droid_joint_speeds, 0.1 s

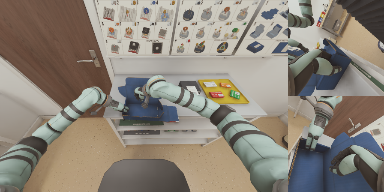R joints 58 29 -50 109 67 -91 56, 463 26 113, 9 0 -100, 68 73 6, 4, tips 13 32 104, 18 48 105, 4 48 105. L joints 31 44 -29 106 105 -82 -40, 432 132 34, 23 -13 -97, 18 98 -9, 4, tips 16 -41 103, 17 -58 104, 4 -58 104. Torso joints 284. Base. Head 0 45. Camera 118 3 549, 65 0 -76, 0 -100 0

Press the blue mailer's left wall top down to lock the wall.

[0.02, -0.02, -0.01, -0.03, 0.01, -0.03, 0.02, 1.00, 0.000, 0.000, 0.000, 0.000, 0.000, 0.000, 0.000, 0.000, 0.000, -0.01, 0.00, 0.01, -0.01, 0.01, 0.00, -0.02, 1.00, 0.000, 0.000, 0.000, 0.000, 0.000, 0.000, 0.000, 0.000, 0.000, 0.000, 0.000, 0.000, 0.00, 0.00, 0.00]
